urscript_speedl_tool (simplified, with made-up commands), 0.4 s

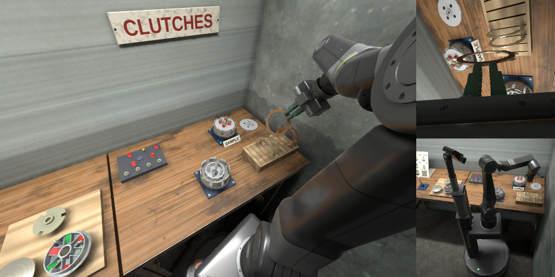R 306 345 476, -26 90 34, 28 41 -87, 11. Base. Head 50 45. Camera 1476, 0 71 71, 100 0 0

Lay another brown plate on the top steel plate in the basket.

speedl(in_tool([-0.204, 0.079, 0.072, 0.10, -0.84, 0.56]), a=5)
rq_move(255)
set_base([0.000, 0.000, 0.000])
set_head([0.00, 0.00])
